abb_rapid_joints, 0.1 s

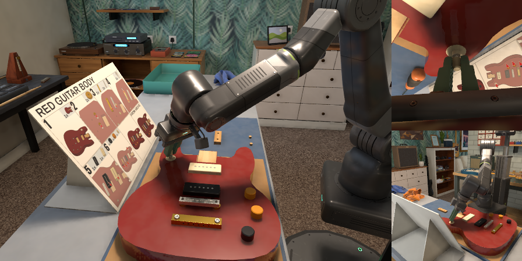R joints -41 41 74 -30 57 -97, 610 283 82, 40 -20 -89, 46 89 0, 11. Torso joints 337. Camera 307 824 471, 34 -82 -47, -92 -39 0
MoveAbsJ [-41.2,41.2,74.5,-29.5,57.5,-96.9], vmax, fine, tool0;
g_MoveTo 10.8;
Set_torso [337.4];

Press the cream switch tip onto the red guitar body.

MoveAbsJ [-41.1,41.5,74.6,-29.5,57.2,-96.9], vmax, fine, tool0;
g_MoveTo 0.0;
